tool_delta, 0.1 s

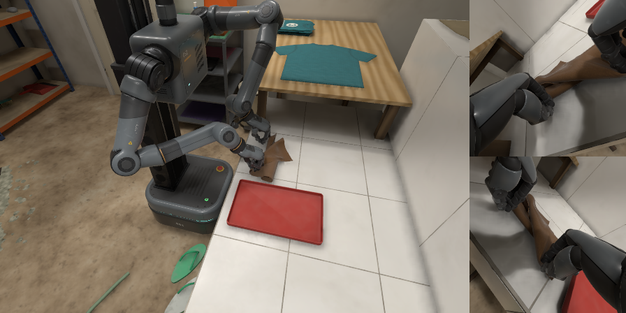R 62 751 723, 4 100 -2, 100 -4 6, 0, tips 17 39 123, 24 53 125, 6 50 125, -14 43 56. L 104 740 878, 6 99 9, -99 5 12, 0, tips 17 -43 121, 24 -54 125, 6 -51 125, -13 -41 61. Base. Camera 770, -2 69 72, 100 2 0

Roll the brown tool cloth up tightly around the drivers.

R500500500t506537480i498479490m500480488r500500500 L498493477497500513532t500524502i502479501m500477501r500501505 B500500500
